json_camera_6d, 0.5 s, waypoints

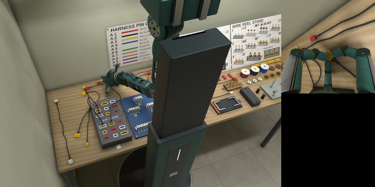R -207 -48 1539, -42 35 84, 68 73 3, 18, tips 0 -10 130, 18 10 136, -18 10 136. Base. Camera 1924, 2 -67 -75
{"arm": {"position": [-0.207, -0.048, 1.539], "rotation": [0.605, -0.584, 0.540, 0.678, 0.734, 0.034], "gripper": 0.018, "thumb": [0.000, -0.010, 0.130], "index": [0.018, 0.010, 0.136], "middle": [-0.018, 0.010, 0.136]}, "base": [0.000, 0.000, 0.000]}

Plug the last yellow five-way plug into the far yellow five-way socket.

{"arm": {"position": [-0.243, -0.096, 1.347], "rotation": [0.866, -0.236, 0.441, 0.365, 0.901, -0.234], "gripper": 0.003, "thumb": [0.000, -0.010, 0.130], "index": [0.000, 0.000, 0.122], "middle": [0.000, 0.000, 0.122]}, "base": [0.000, 0.000, 0.000]}
